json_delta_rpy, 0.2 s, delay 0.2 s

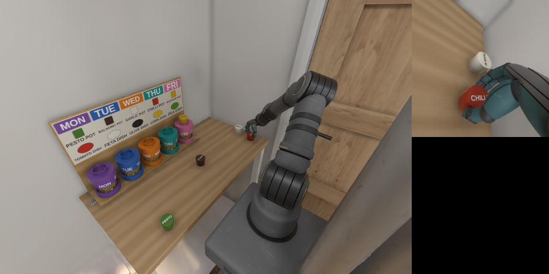R 349 -415 911, 0 0 -100, 87 -50 0, 41, tips 13 13 104, 18 67 105, 3 66 105. Base. Camera 2 372 1486, 53 -62 -58, -77 -64 -2

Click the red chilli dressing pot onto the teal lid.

{"arm": {"grip": 0.43, "thumb": {"thumb_x": 0.0, "thumb_y": 5.4, "thumb_z": -0.9}, "index": {"index_x": 0.0, "index_y": -2.4, "index_z": -0.9}, "middle": {"middle_x": 0.4, "middle_y": -1.8, "middle_z": -0.3}}}
